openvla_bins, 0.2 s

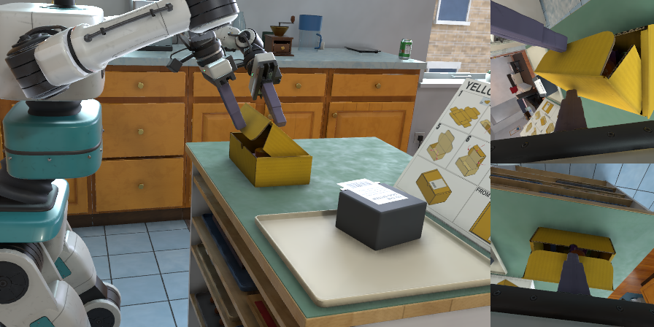R -14 -96 1253, 38 83 42, -30 -32 90, 0. L 85 -104 1283, 28 84 -47, -13 52 85, 0. Base. Camera 433, 6 -95 -32

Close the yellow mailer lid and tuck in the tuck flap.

135 135 132 128 128 128 0 127 130 128 128 128 128 1 128 128 128
